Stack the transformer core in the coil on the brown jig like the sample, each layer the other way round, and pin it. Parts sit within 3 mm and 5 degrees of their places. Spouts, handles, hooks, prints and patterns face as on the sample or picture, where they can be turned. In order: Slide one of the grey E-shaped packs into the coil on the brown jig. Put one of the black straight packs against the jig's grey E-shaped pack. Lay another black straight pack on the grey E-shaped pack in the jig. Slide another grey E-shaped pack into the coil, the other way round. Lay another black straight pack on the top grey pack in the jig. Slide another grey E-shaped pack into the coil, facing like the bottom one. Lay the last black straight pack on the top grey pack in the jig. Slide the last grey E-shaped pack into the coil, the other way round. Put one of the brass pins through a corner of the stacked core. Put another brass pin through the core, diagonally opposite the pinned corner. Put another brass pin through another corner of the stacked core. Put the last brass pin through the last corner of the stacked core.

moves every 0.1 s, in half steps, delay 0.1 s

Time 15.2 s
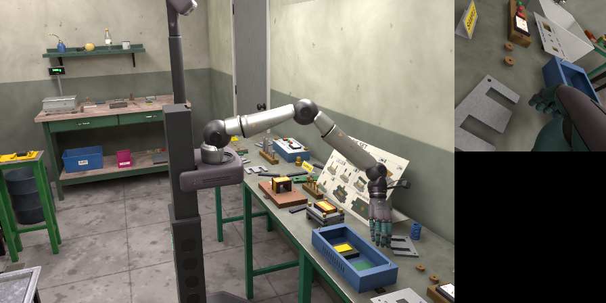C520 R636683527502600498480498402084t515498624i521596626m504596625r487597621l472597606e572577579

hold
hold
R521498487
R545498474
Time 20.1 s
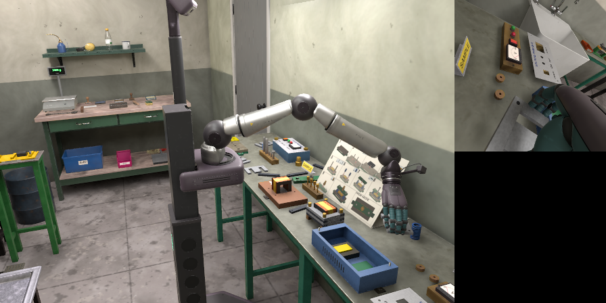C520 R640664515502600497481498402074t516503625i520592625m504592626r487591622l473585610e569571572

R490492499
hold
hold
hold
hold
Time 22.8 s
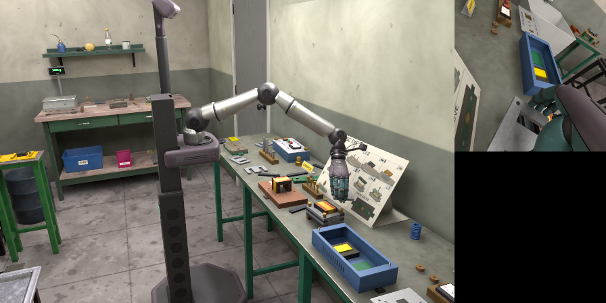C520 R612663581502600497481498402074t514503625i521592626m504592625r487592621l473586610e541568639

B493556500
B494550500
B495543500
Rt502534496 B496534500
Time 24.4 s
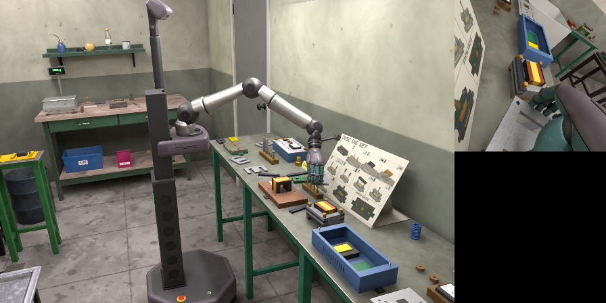C520 R598663616502600497485497401074t516503625i521592626m504592625r487592621l473587610e527566674

R462492538502450498500
R460492540502448498500
R460494540500448500500
R460494540500446500500
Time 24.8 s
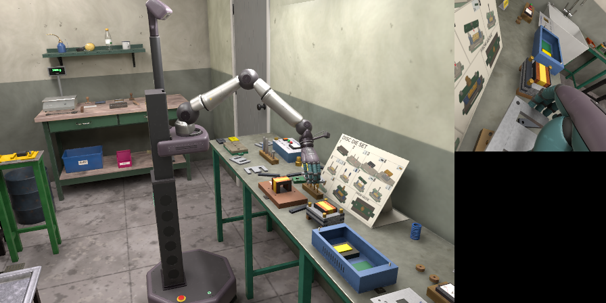C520 R593663622503600498509498400074t516503625i521592626m504592625r487592621l473587610e523556678

R460494542500446500500
R458494540502446500500
R458492540502446500500
R458494540502448500500
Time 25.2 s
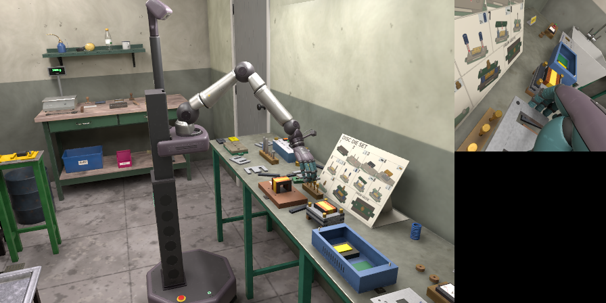C520 R588663628503600498538497407074t516503625i521592626m504592625r487592621l473587610e519548682

R460494540502448500500
R460494540502448500500t499533496
R460494540502446500500
R460494540502446500500e499504564
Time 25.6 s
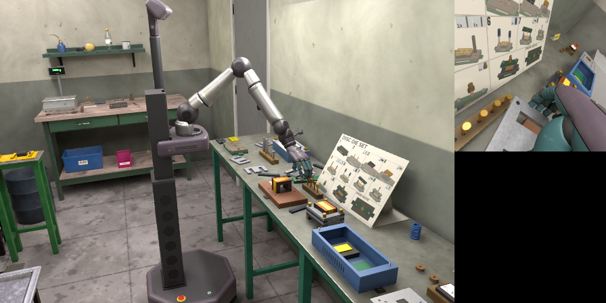C520 R582663634504600500562498422074t516503625i521592626m504592625r487592621l473587610e516544687

R458494540502446500500e501510568
R458496540502446502500e503512558
R458494540502448502500e498506534
R458494538502448500500e497500516
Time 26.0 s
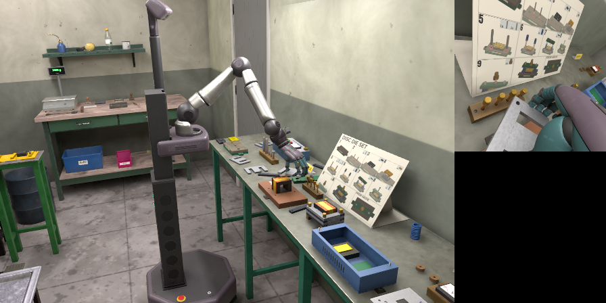C520 R576663640503600501582498443074t515503625i521592626m504592625r487592621l473587610e516545698

R458494538502448500500e494496504
R460494538500446500500e494494496
R462494540500446500500e493492490
R462494538500446500500e495492486
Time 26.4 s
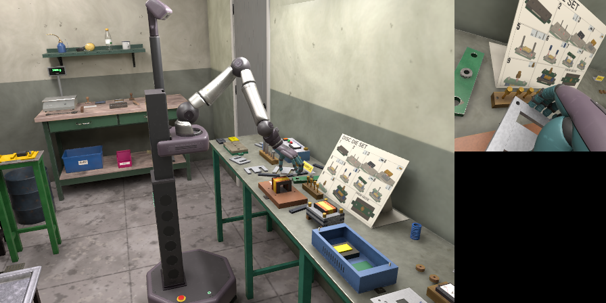C520 R570663646503600502595498468074t515503625i521592626m504592625r487592621l473587610e515545701

R460494538502446500500e497492484
R460494538502446502500e497494484
R460496538502446502500e497494484
R462500538500448502500e499498484
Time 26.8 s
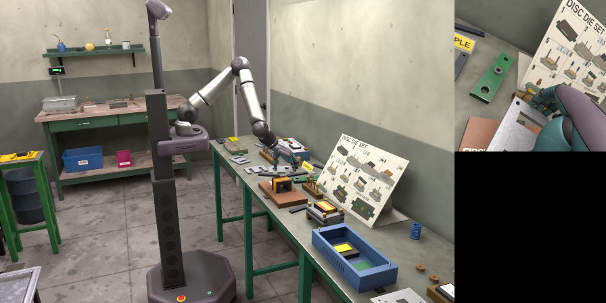C520 R565663652502600503600498497074t515503625i521592626m504592625r487592621l473587610e515544700

R466522534500454500500
R471548529500460500500
R479570517
R488580505502486502500
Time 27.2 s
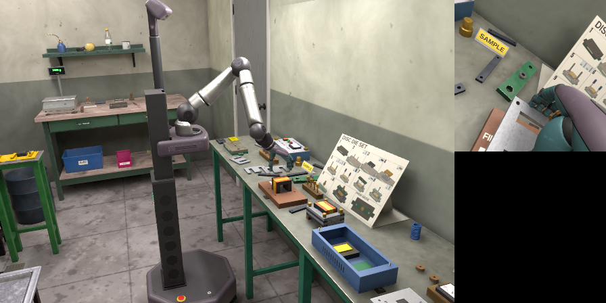C520 R560666657502600503597498523074t515503625i521592626m504592625r487592621l473587610e516546697

R496572496
R499556490
R500534492t501534496
hold
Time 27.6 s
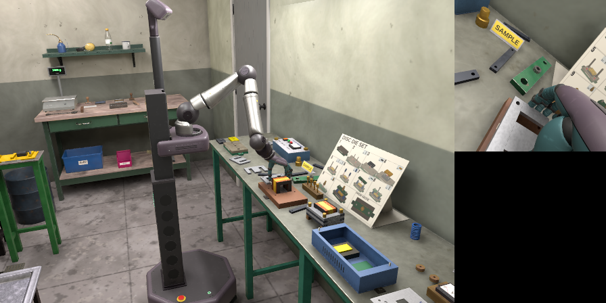C520 R559678658501600504596498529074t515503625i521592626m504592625r487592621l473587610e523556693

hold
hold
R498494500498500500500
R498494500
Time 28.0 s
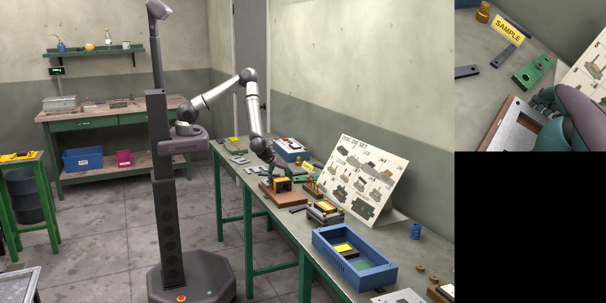C520 R559681657501600504596498529074t515503625i521592626m504592625r487592621l473587610e524558692

hold
hold
R500498496500498504500
R501502490502498504500
R503502482502498504500
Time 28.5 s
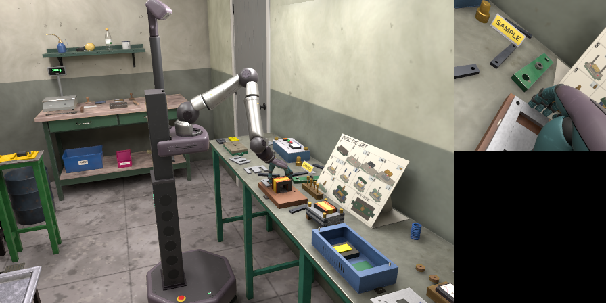C520 R559681657501600503596498529074t515503625i521592626m504592625r487592621l473587610e524558693

R505500478
R507498472
R508496468500500502500
R508498468
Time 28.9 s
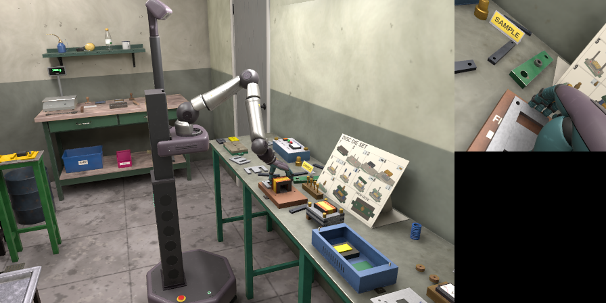C520 R560682654500600504595499530074t515503625i521592626m504592625r487592621l473587610e525559690

R507498474
R503498482
hold
hold
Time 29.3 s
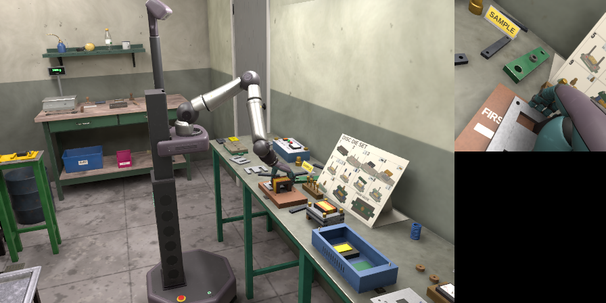C520 R561683650499600504595499530074t515503625i521592626m504592625r487592621l473587610e526561687

hold
hold
R498500500500500500500t501517500i500491501m500495500r500497500l500501500
R500500500t499500500i500499500m500499500r500500501l500501500
Rt500498500i500502500m500502500r500502500l500502499
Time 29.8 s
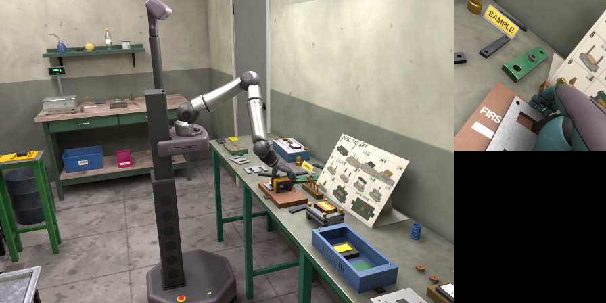C520 R561683649500600504595499530075t516502625i521592626m504592625r487592621l473588610e526561687

R500496502t500497500i500504500m500504500r500504500l500503499
R498488502498500500500t500495500i500506500m500507500r500507500l500508497
R498480502496502498500t500495500i500504500r500505500l499510496
R498474506t500497500m500502500e491482520
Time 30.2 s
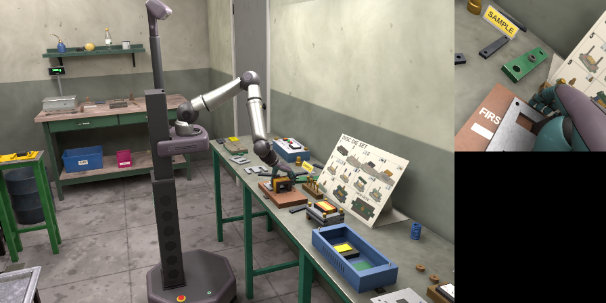C520 R562682649500600504595499530086t515496625i521598626m504598625r487598622l473592608e526561687

R499474516l499506498
R502480538t500501500
R507488562
R512498577
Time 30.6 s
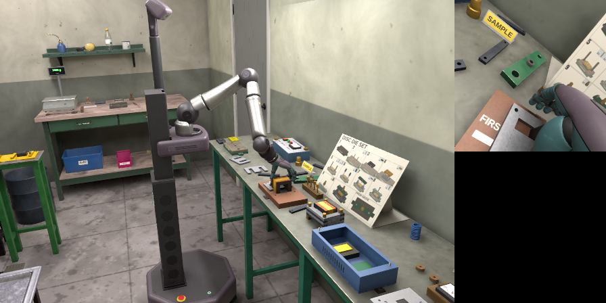C520 R562678652500600503596499529088t515495625i521598626m504599625r487599622l472598606e525558690

R514508579
R511518562l500501500
R506524540
R503522512
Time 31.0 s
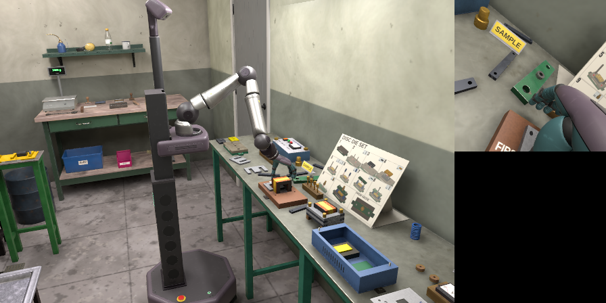C520 R564680663500600503596499529088t515496625i521598626m504599625r487599622l472599605e523556697

R504516492
R507508474
R510502461
R512500455e511516475
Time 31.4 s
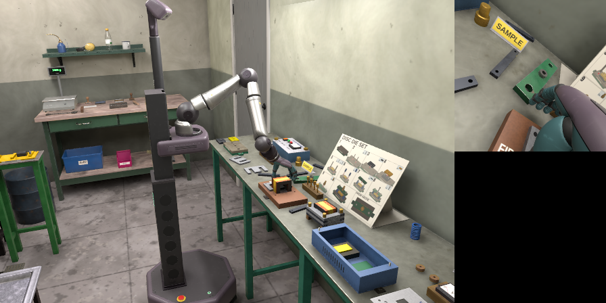C520 R565682663500600503596499529088t516495625i521598626m504599625r487599622l472598606e524559697

R512498453t498500500e511518475
R510500461
R507498472t498500500
R505498480t497500500
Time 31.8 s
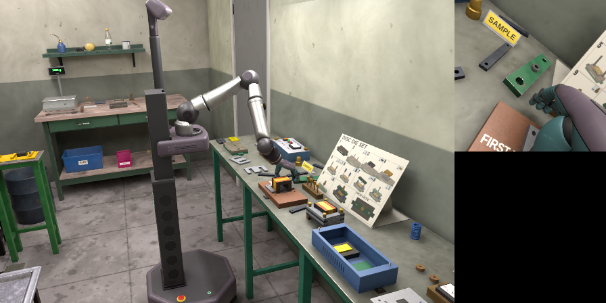C520 R567683656500600503596499529088t516495625i521598626m504599625r487599622l472598606e526561694

hold
R500498492
hold
hold
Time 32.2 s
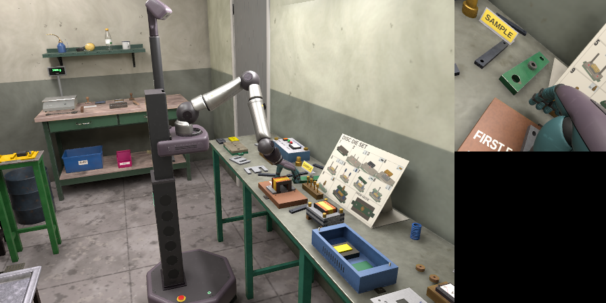C520 R568682654500600503596499529088t516495625i521598626m504599625r487599622l472598606e526561692

Rt497500499
hold
hold
R498474504t498506500i500495500m500494500r500494500l500495502
R496444508t499513500i500489500m500488500r500488500l500489503
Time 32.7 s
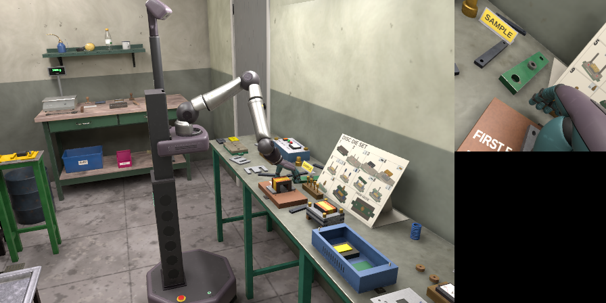C520 R568682654500600503596499529087t516496624i521598626m504598625r487599622l472597606e526561692

R499408512500504500500t499513500i500489500m500488500r500488500l500488503
R501392518500510500500t500512500i500490500m500488500r500488500l500489500
R509410526500524500500t500512500i500489500m500488500r500488500
R514442535500536500500t500511500i500489500m500488500r500488500l500496498
